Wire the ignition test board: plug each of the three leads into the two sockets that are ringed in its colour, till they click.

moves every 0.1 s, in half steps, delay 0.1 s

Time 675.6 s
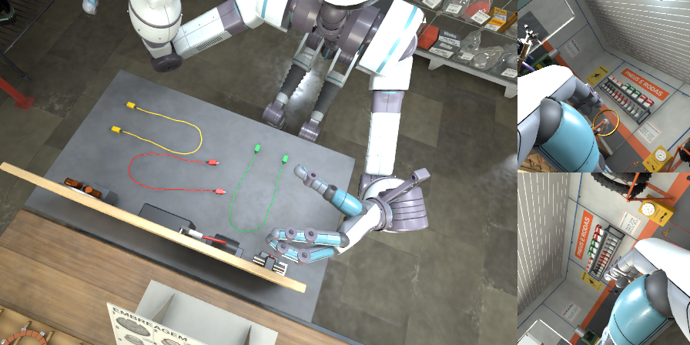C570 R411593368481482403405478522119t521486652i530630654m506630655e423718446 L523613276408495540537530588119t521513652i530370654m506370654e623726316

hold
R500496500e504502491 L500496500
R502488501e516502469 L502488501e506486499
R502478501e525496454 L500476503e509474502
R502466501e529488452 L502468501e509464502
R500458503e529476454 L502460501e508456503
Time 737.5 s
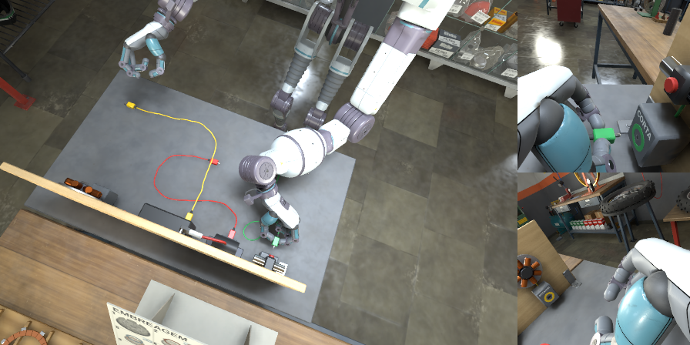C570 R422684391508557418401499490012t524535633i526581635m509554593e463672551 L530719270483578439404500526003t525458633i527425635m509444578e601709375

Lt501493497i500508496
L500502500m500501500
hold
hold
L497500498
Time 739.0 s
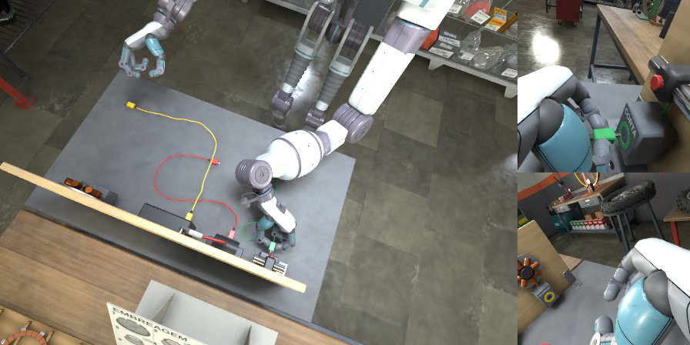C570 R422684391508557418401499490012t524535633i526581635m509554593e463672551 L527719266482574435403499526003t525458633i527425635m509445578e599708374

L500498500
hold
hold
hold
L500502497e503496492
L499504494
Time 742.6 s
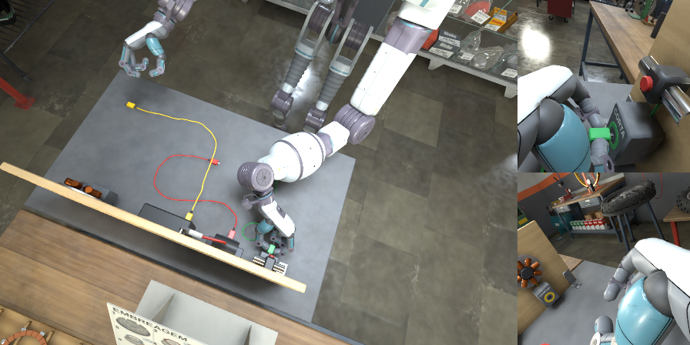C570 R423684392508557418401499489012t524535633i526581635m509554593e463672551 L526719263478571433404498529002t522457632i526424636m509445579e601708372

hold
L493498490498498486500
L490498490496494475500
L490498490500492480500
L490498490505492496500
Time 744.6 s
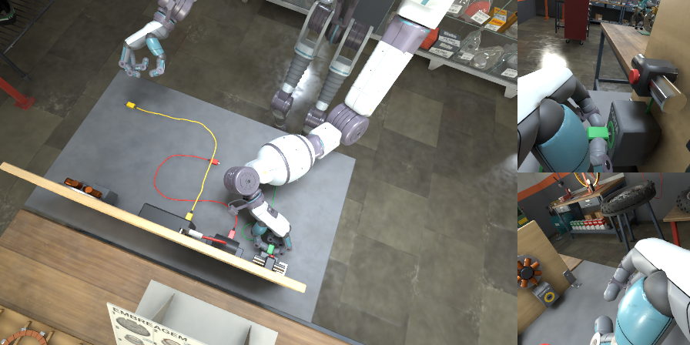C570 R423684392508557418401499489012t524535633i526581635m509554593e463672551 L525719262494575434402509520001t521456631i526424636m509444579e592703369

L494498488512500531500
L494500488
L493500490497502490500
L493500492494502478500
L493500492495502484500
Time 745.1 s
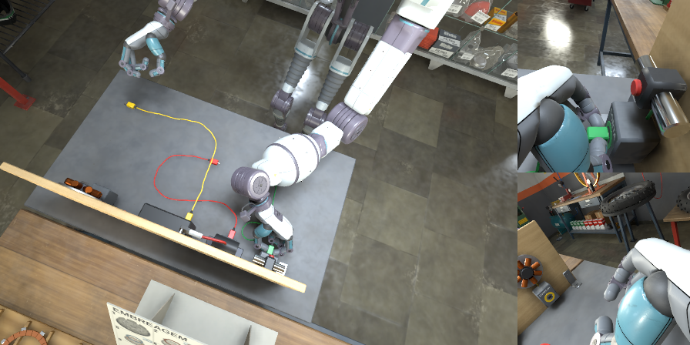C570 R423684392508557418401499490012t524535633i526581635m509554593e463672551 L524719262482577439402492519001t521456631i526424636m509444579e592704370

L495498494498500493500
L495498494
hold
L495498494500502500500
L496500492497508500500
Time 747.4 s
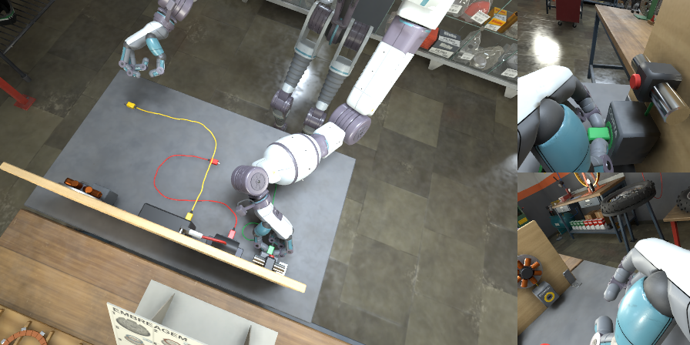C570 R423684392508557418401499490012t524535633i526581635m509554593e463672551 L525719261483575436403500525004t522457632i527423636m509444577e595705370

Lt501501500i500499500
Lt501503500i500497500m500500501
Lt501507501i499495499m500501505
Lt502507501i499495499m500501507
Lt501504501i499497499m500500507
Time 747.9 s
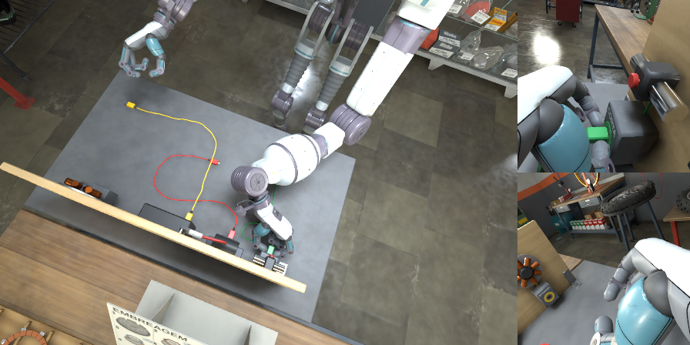C570 R422684391508557418401499490012t524535633i526581635m509554593e463672551 L525719261483575436403500525010t523462632i526419635m509444580e595705370

Lt502502501i500501500m500500507
Lm500501511
Lt502501501m500502509
Lm500501509
Lt501501501m500499507
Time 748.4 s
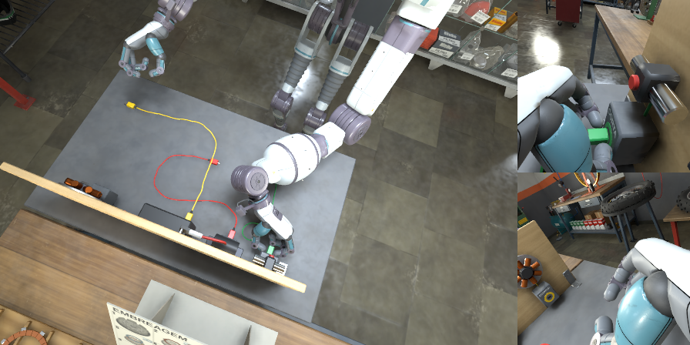C570 R423684392508557418401499490012t524535633i526581635m509554593e463672551 L525718261483575436403500525012t524465633i526419635m509447591e595705370

Rt500498500i500502500 Lt501501501
R497504498500506500500 L501504498m499498505
R495508496500514500500 L502500501m499498504
R494510495502526501500 L504492508
R490514497502536501500e541582446 L510482517
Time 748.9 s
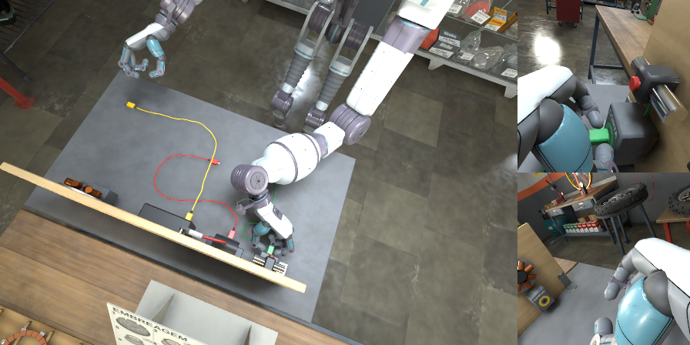C570 R421685391502557418400499497014t524534633i526583635m509554593e465676550 L525718262483575436403500525013t525465634i526419635m508446596e595705370

R487518498502546501500e547596425 L519468532497502500500t499499500m500500499e527512508
R485522496502554501500e551602403 L528458543497504500500m500501498e540518513
R485524494501558498500e553600387 L548458549496508502500m500501497e563526520
R483524492503558500500e547588378 L568456546495514504500m500501497e589528525
R483526490503558500500e543574372 L591462539493522502500m500500498e624530525
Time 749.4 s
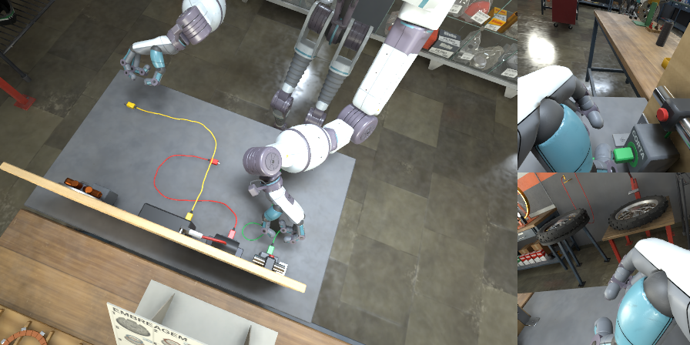C570 R416691391466558426409500541015t524534633i526583635m509554593e478700529 L533708272479573435405500530012t524465634i526419635m508446595e604709374

R483524490503558500500e537562370 L607466531493530502500e648524526
R483526490503558500500e533550370 L616468525492534504500e667514531
R482526491504558498500e529538369 L620468520492534504500e678498533
R482526491502558497500e523526370 L620470520492534504500e684482535
R480524490502558497500e539524362 L620470520492536507500e690466540
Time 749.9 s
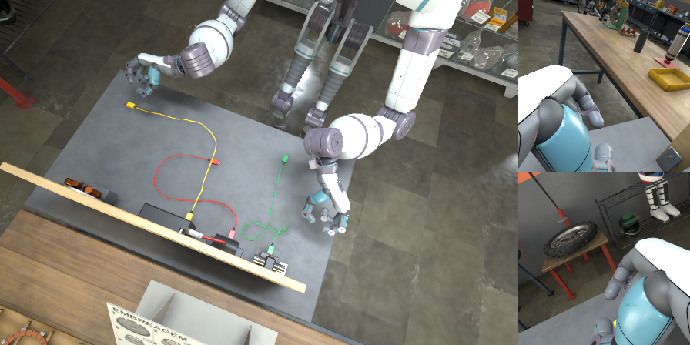C570 R410698390435560453442501581015t524534633i526583635m509554593e488715496 L562699280459568439417500555012t524465634i526419635m508446593e644714381

R478524489502558497500e572526341 L620470520492536507500e694446548
R481524488504558495500e572512341 L618468519492534507500e692426551
R486524489504554495500 L610470517495532506500e676412552
R483522492502548497500 L595474517495530506500
R478522493501548496500e519478389 L586476515495528506500e615430574
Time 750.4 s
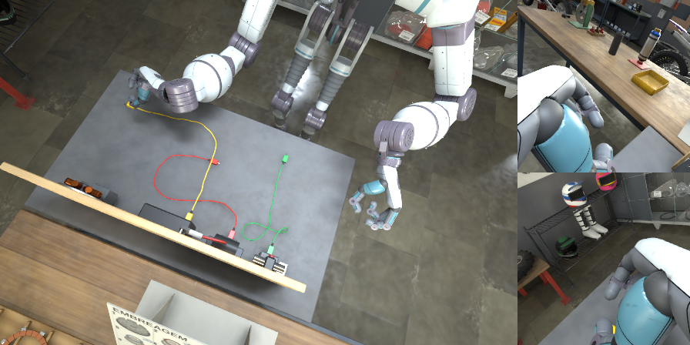C570 R405704389423564490488501599015t524534633i526583635m509554593e500719459 L591690286438562451438500578012t524465634i526419635m508446593e694698394

R476524492501552496500e544468358 L585476514495526506500e591440581
R480526487499554494500e548454346 L576480512496522505500e565454576
R482532487499552494500e534440355 L557486508498514503500e540472557
R484540491499546492500e517438378 L535492504498508503500e522482534
R486546495497534490500e503448412
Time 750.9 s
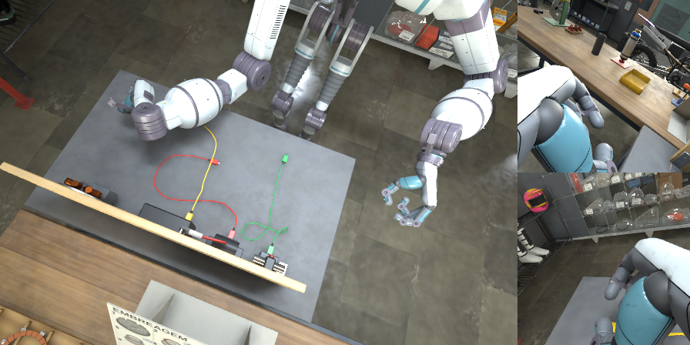C570 R400712388431568524534501594015t524534633i526583635m509554593e508709424 L610685289427558463454500589012t524464634i526419635m508446593e716683412

R490542497497522490500e496464445
R494534498496510492500e495480474
R500526500496504495500e498494493
hold
R500504500
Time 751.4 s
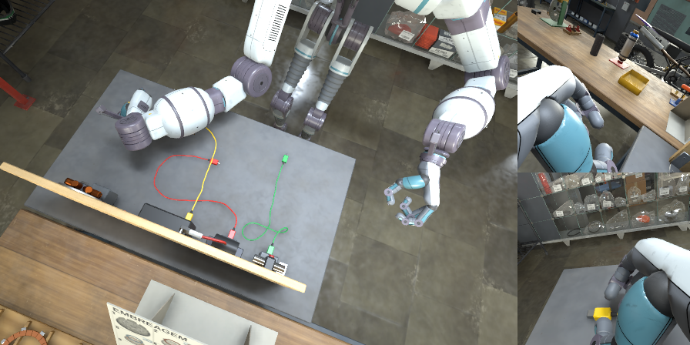C570 R399721387439573532547500588015t524534633i526583635m509554593e508700411 L610685290427557463455500589012t524464634i526419635m508446593e718682413

hold
hold
R502510517500496497500e504516521
R504520531500494497500e506528539
R500532533e498530546
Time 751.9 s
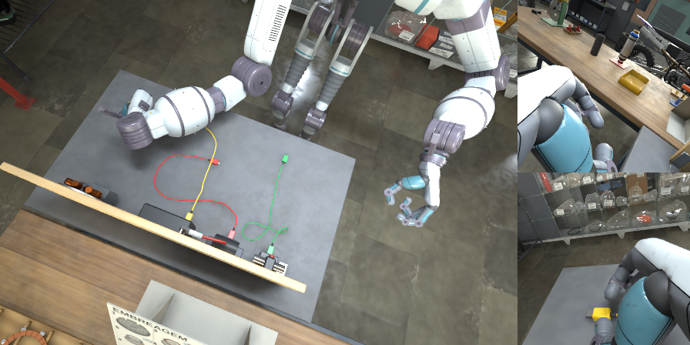C570 R400723390440574531546500589015t524534633i526583635m509554593e508701412 L610685289427557463455500589012t524464634i526419635m508446593e717682413

R494536525500496500500e488524543
R491538516e488516533
R494532505e488508519
R497522500e490504513
R500516500e494504508
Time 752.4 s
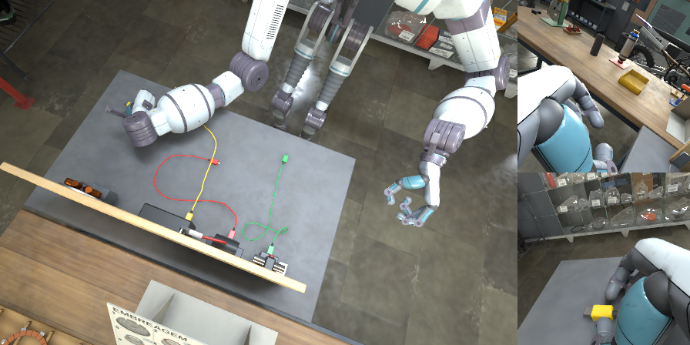C570 R398732394439574530544500590015t524534633i526583635m509554593e506707422 L610685290427557463455500589012t524464634i526419635m508446593e718682413

R499508502m499501500
R499508502
hold
hold
R499506502t499503500i500497500
R499504502t499505500i500496500
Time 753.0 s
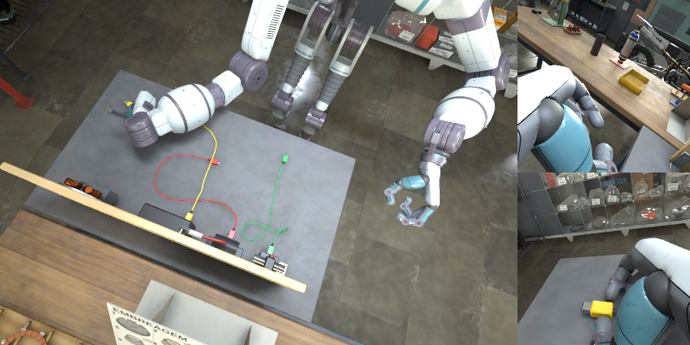C570 R398732394439574529543500590015t525534633i526583635m508555593e505707423 L610685290427557463455500589012t524464634i526419635m508446593e717682413

Ri500496500
Ri500496500
Ri501496500
Ri501496500
Rt498502500i500496500
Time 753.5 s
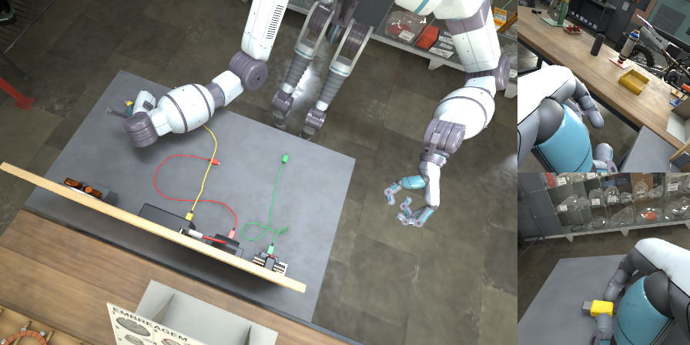C570 R398732394439574529544500590007t526538633i527577635m508555593e505707423 L610685290427557463455500589012t524464634i526419635m508446593e718682413

Rt499503501i500496501
R499500502t499499500i499500500
R497494500t499506498i501494497m500500498
R491480496500498500500t500513494i502487493m501499496
R480462490500494500500t501514494i503487494
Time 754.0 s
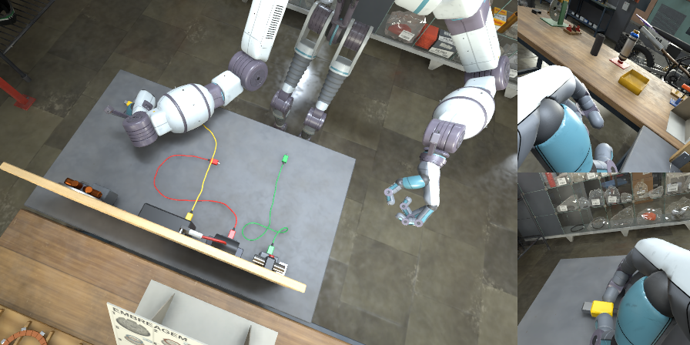C570 R398732394439574529543500590004t525539633i527574635m508555592e505707423 L610685290427557463455500589012t524464634i526419635m508446593e718682413

R466450479500486500500t501509497i502491497m500500496
R450444470502476501500t501507498i502493497m500500496
R434442458500466503500m500500496
R423444449500458503500t501508497i501492496m500500496
R416446442499450504500t501510496i501490495m500500496e452492521
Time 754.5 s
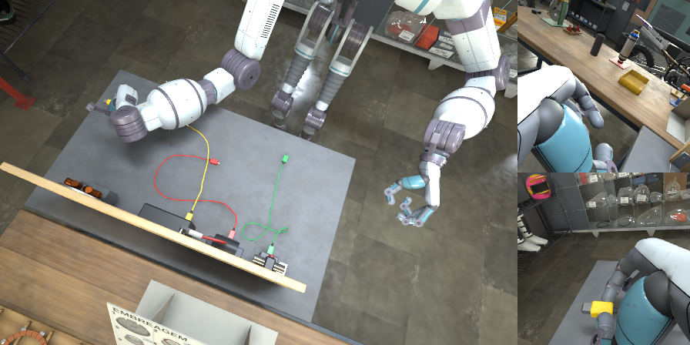C570 R384717386434573516524500597003t524540633i528573636m509554585e498704422 L610685290427557463455500589012t524464634i526419635m508446593e718682413

R416450439499446504500t501512495i501488494m500500496e448496533
R424458438499444504500t502514494i502487493m500500496e456498532
R435466436498444503500t502515493i503485492m500501497e466502532
R456480429498442503500t502517492i503484491e461506548
R477496425499442502500m500501499e454510565
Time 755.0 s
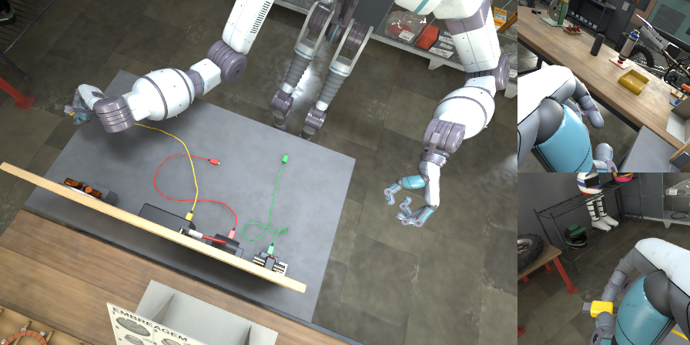C570 R364706367432571483476500597003t525541633i529573636m509555579e486702427 L610685290427557463455500589012t524464634i526419635m508446593e718682413

R502512421498442499500t501518491i502482490e471512558
R520522420500442497500e495516544
R542522421501446496500e509518532
R560522427503452492500e514518525
R578518439506460492500e507516528
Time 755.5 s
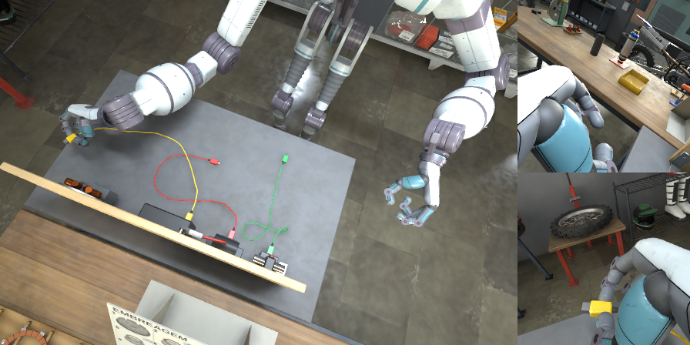C570 R369710345450573454432500574003t524541633i532572636m509556579e480704439 L610685290427557463455500589012t524464634i526419635m508446593e717682413

R592514447509466492500e509514524
R600516453510470490500e520516513
R602514451510472490500t504518492e526512499
R587518451513478490500e512504494
R566520452512482491500e485490494
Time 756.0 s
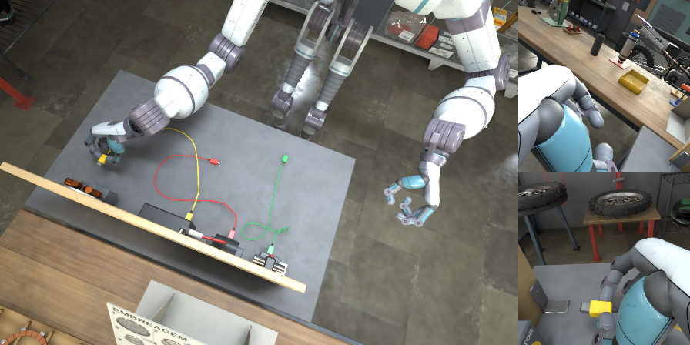C570 R394713331470581450414500551003t523541633i532572636m509556579e484708442 L610685290427557463455500589012t524464634i526419635m508446593e718682413

R537524458510488493500e478484489
R514522465508492493500
R502516474505496494500
R499512482
R499506492501500498500t504514493i498486492
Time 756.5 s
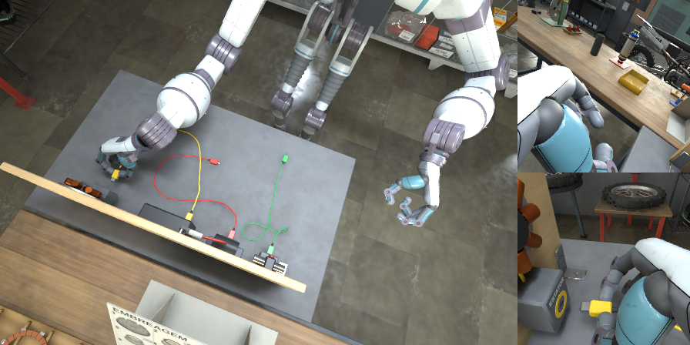C570 R401719321478586454410501545003t524541633i532573636m509556579e481705438 L610685290427557463455500589012t524464634i526419635m508446593e717682413

Rt504510495i497490494m500501498
R500500500t503508496i497491495m500501499
Ri500492496
hold
hold
R498500496500498503500
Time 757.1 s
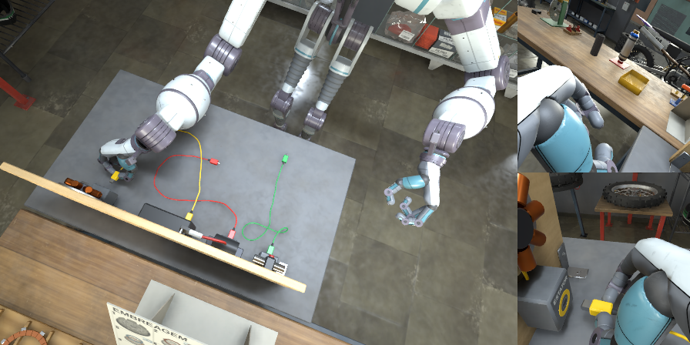C570 R401719321478586454411501545004t526540633i527573636m509556578e481704436 L610685290427557463455500589012t524464634i526419635m508446593e717682413

R496500492501496506500
R495498486501494508500
R495498484503494510500
R494498485503494510500
R496498489501496508500
